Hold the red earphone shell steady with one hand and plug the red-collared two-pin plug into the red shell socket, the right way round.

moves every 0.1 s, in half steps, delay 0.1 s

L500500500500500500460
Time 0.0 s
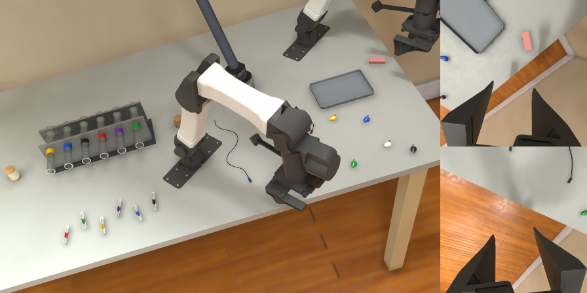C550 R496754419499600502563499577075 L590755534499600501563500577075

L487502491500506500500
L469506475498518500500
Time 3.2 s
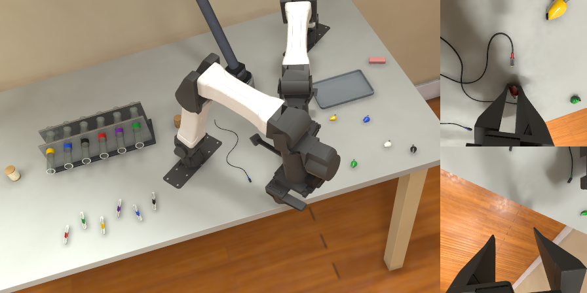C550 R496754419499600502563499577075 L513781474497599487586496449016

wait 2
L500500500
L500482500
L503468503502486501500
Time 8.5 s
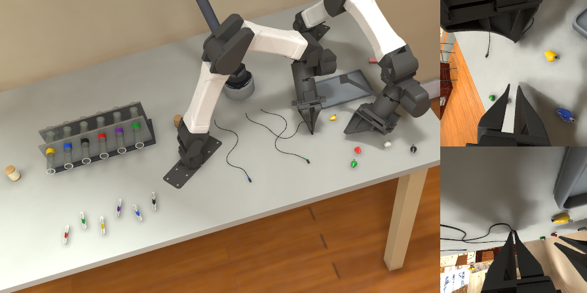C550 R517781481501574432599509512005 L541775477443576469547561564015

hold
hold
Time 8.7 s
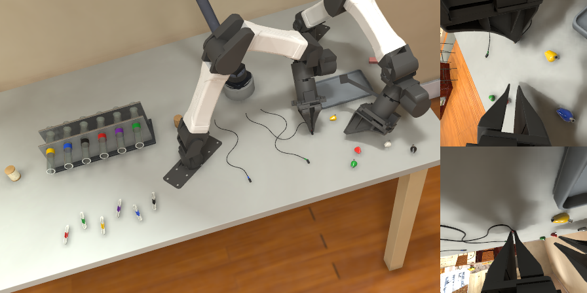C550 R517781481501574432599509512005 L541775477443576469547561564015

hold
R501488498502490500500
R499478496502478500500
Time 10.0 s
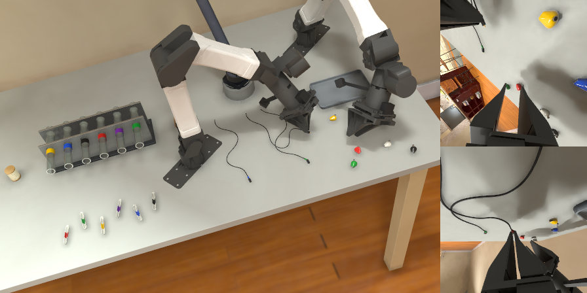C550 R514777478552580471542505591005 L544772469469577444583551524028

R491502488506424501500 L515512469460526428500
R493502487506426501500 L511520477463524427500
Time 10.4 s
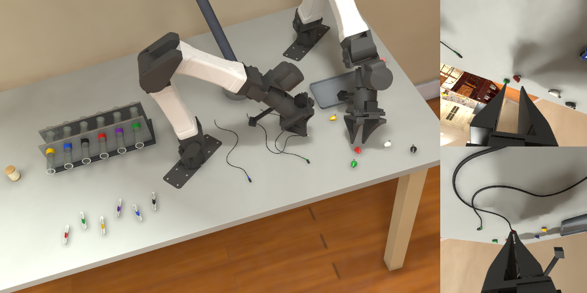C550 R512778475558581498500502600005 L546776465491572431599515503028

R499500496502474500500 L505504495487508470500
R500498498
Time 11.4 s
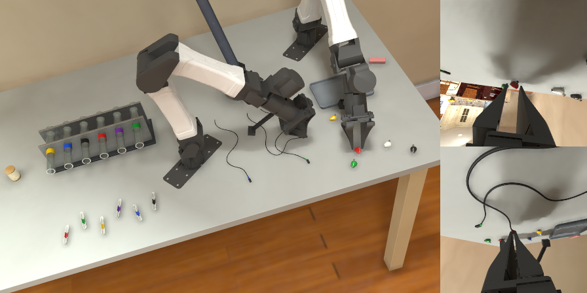C550 R512778475558581505489501599005 L546779464498568427600502500023

hold
hold
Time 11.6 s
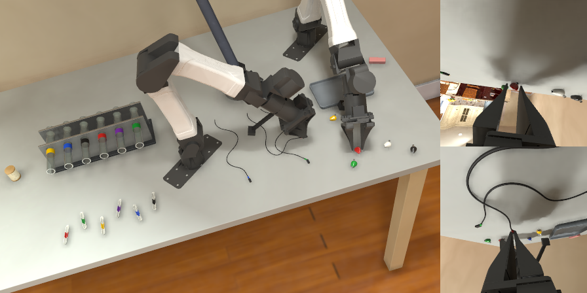C550 R512778475558581505489501599005 L546780464498568427600502500023

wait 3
L500510500501500498500
L500512500501500496497
hold
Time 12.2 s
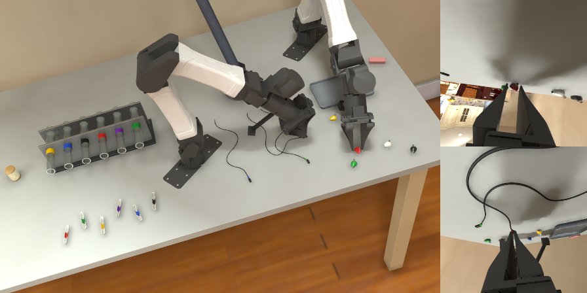C550 R512778475558581505489501599005 L546780464499568427600502500023

L500508500500500498497
L500508502
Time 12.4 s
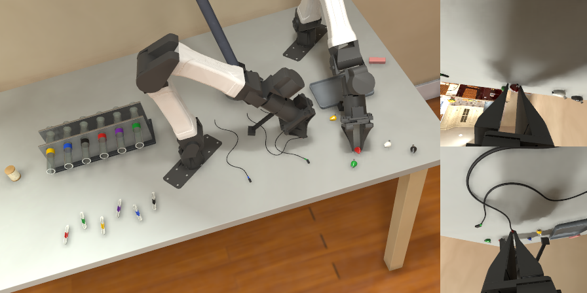C550 R512778475558581505489501599005 L546780464499568427600501500017

L500508502502500500497
hold
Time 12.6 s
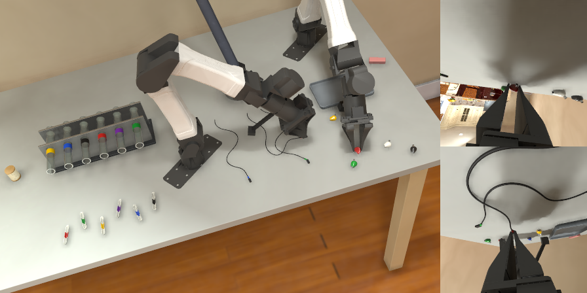C550 R512778475558581505489501599005 L546780463499568426600501500017

hold
L499508502502500500496
L500508502502500500509
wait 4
L500490500
L500474498500500500500
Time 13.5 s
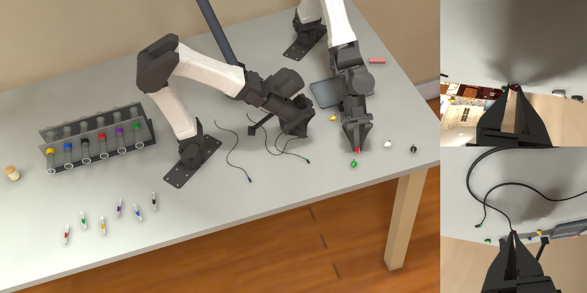C550 R512778475558581505489501599005 L546780464499568427600501500017

L500472500501492512500
L500476500503482528500
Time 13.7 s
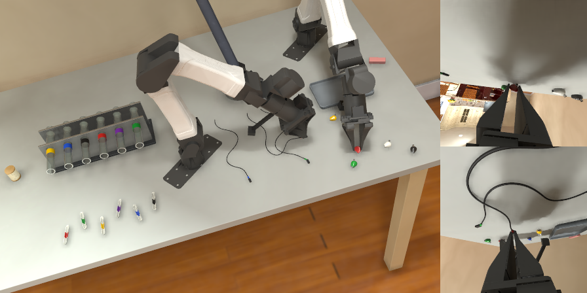C550 R512778475558581505489501599005 L546778464499569427600503501017

L493478498509468551500
L493476498514454573500
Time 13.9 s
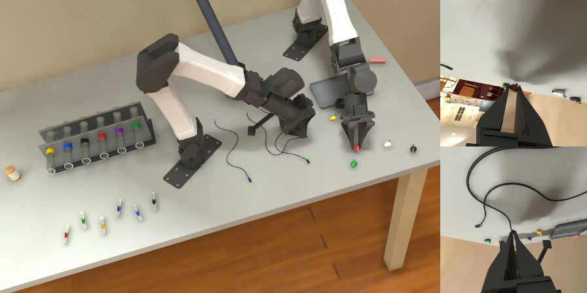C550 R512778475558581505489501599005 L545776464494570429597521513017

L489482499521446584500
L484490502526442588500
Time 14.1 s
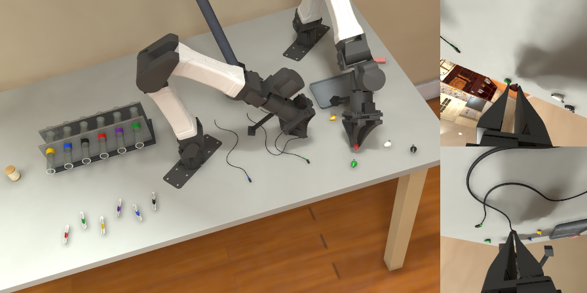C550 R512778475558581505489501599005 L544775464489572431589538525017

L479496505532440587500
L475498506535438584500
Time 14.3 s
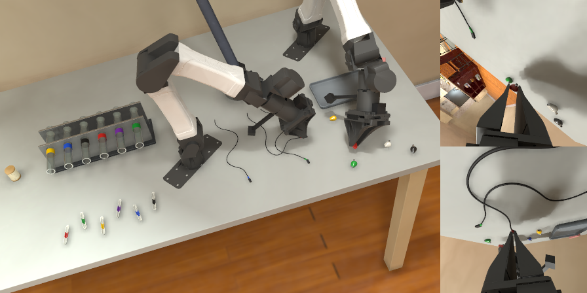C550 R512778475558581505489501599005 L542774464480574436565559548017

L472498505539438583500
L470500503542438580500
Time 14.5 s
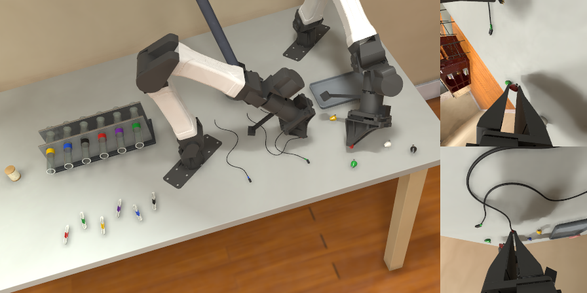C550 R512778475558581505489501599005 L539774465473576441539565566017

L463504507548436579500
L455508511552436576500
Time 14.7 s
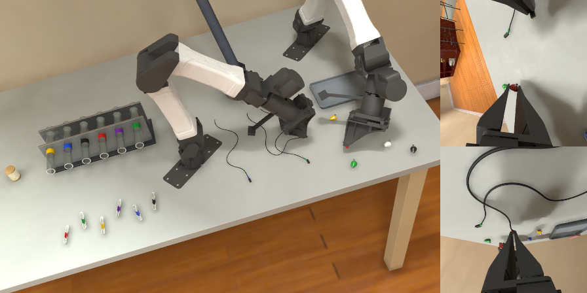C550 R512778475558581505489501599005 L535775466465577447510559580017

L457508511555436573500
L455510511558436570500
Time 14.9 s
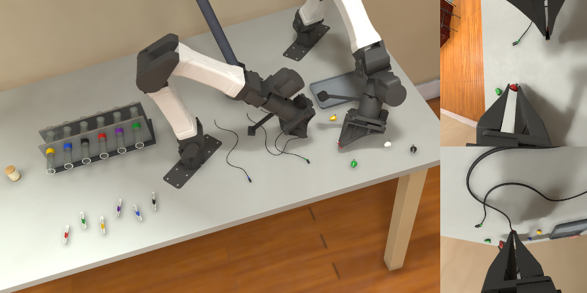C550 R512778475558581505489501599005 L533775466460577450490550586017

L451514512561438565500
L450516512559442557500
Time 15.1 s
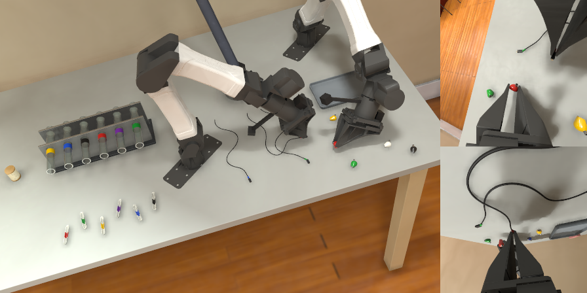C550 R512778475558581505489501599005 L529775467454577456465530589017

L457516511550454545500
L469518510537468532500
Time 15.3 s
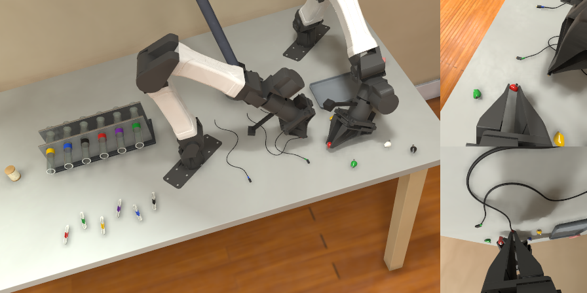C550 R512778475558581505489501599005 L525776468449577461448509585017

L483512506521482518500
hold
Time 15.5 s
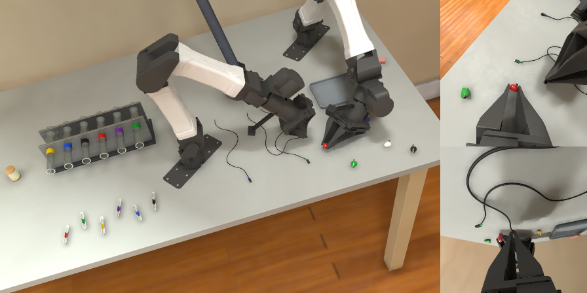C550 R512778475558581505489501599005 L524777468447576463442500582017

hold
hold
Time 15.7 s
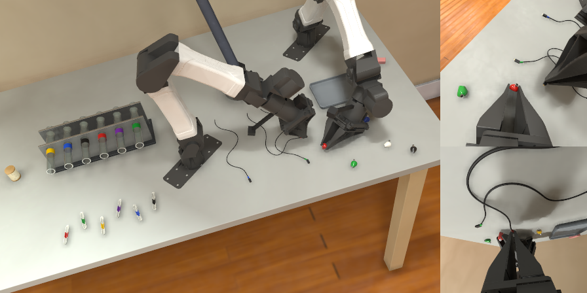C550 R512778475558581505489501599005 L524778468447576463442498581017

L497512503500500500500
L499520502500500498500
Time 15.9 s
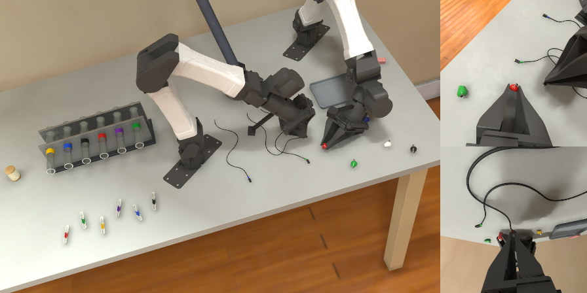C550 R512778475558581505489501599005 L524778468447576463441499581017

L501522506501500496500
L507524511505500495509
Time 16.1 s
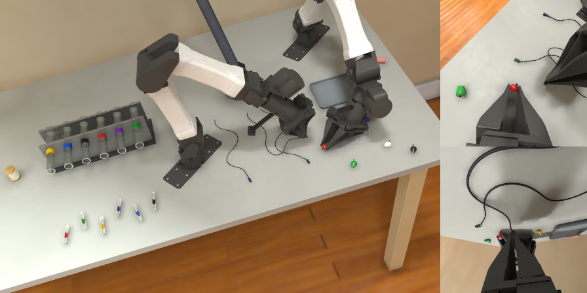C550 R512778475558581505489501599005 L524778468447576462442500581017

L510528516507500494500
L513532519509500494500
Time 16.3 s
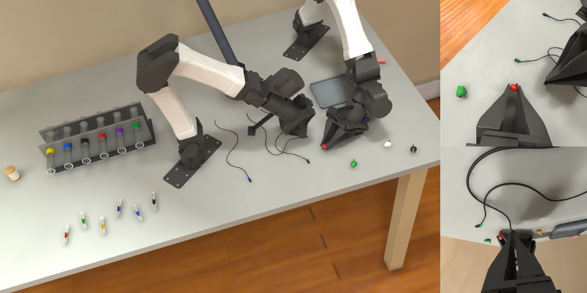C550 R512778475558581505489501599005 L524779468447576462442500581017

L516534523511500493500
L518534524513498493500
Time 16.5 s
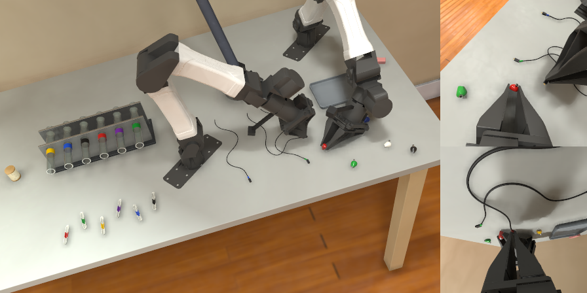C550 R512778475558581505489501599005 L525779469448576462443501582017

L518534524
hold
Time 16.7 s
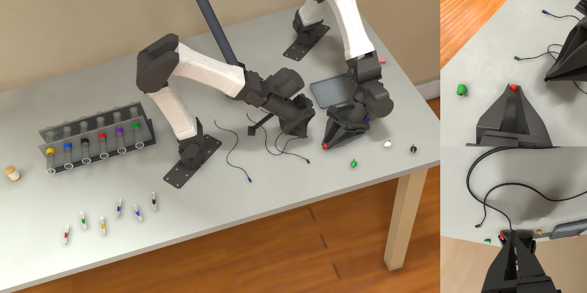C550 R512778475558581505489501599005 L526779470448577463442501582017

hold
hold
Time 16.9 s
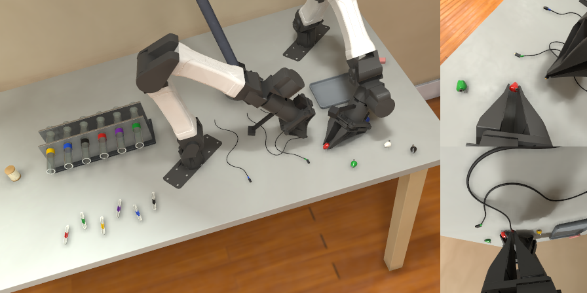C550 R512778475558581505489501599005 L526780470448577463442500582017

L504516509505498497500
L501508506504500499512
L503508503
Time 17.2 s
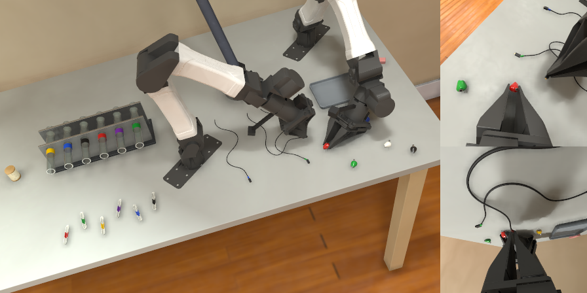C550 R512778475558581505489501599005 L526780470448577463442500582021

hold
L505504503501498498500
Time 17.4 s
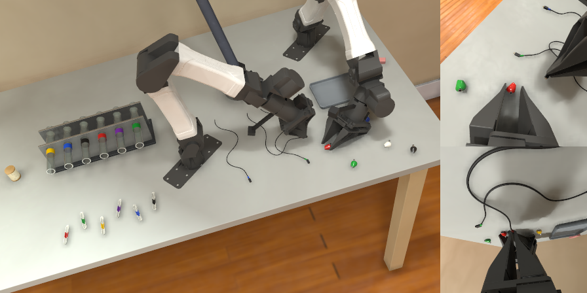C550 R512778475558581505489501599005 L526780470448577464442500582029

L504502501
L507486502
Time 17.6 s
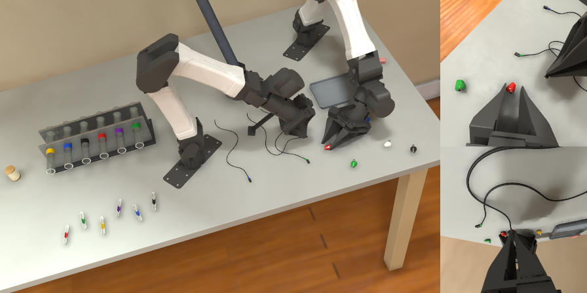C550 R512778475558581505489501599005 L526780470448577464442500582029

L509470502500502498500
L504466501492518492500
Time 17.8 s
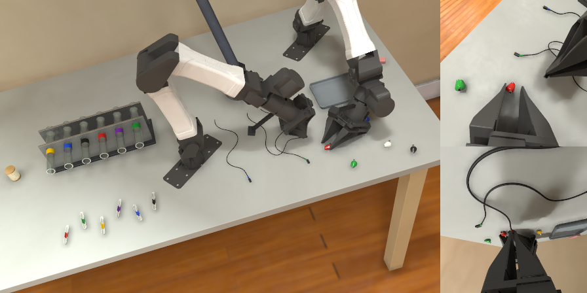C550 R512778475558581505489501599005 L526778471448578464443499582029

L506472501478538485500
L508474500463564476500
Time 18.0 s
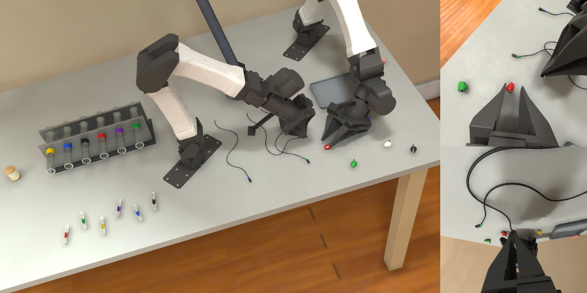C550 R512778475558581505489501599005 L526776471447578465451505587029

L509480504452584473500
L510488508445596470500
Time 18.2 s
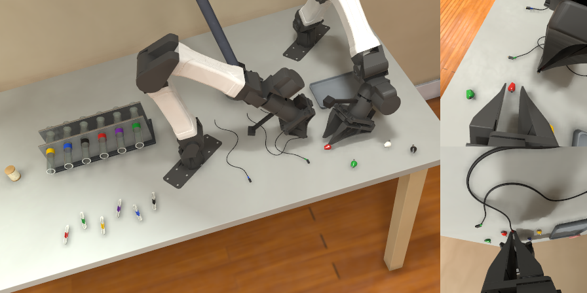C550 R512778475558581505489501599005 L527773471446578467473521594029

L511498512443600471497
L513506509442600473500
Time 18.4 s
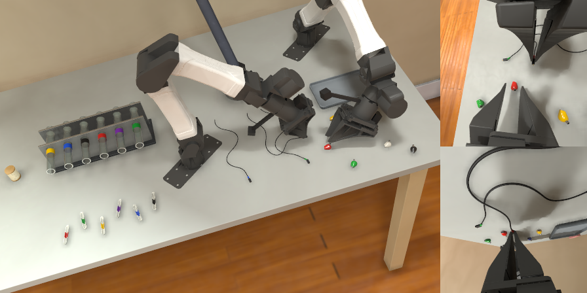C550 R512778475558581505489501599005 L528773472444577470504538592026

L514512507441598477497
L514514505448582482500
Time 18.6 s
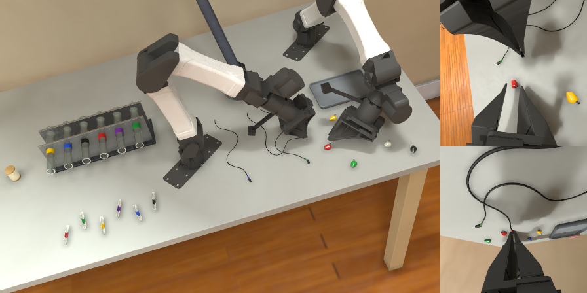C550 R512778475558581505489501599005 L529774472440576475540555573023

L509512504460562487497
L503508503478536493500
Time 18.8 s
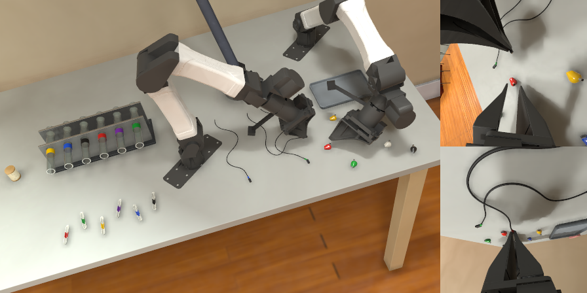C550 R512778475558581505489501599005 L530775473439576476551560562020

L498504500489518497497
hold
